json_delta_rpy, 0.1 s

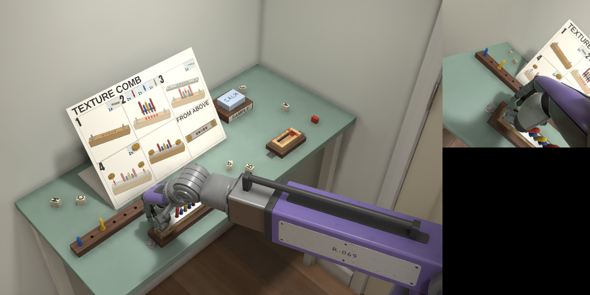R 701 98 61, 0 1 -100, 100 -8 0, 16, tips 27 39 117, 24 69 123, 6 70 123, -8 31 78, -19 32 70. Base. Camera 115 638 1030, 43 -60 -68, -81 -59 0

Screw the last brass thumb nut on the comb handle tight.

{"arm": {"position": {"x": -1.7, "y": -1.6, "z": -0.2}, "grip": 0.57, "thumb": {"thumb_x": -2.6, "thumb_y": -1.8, "thumb_z": -0.7}}}
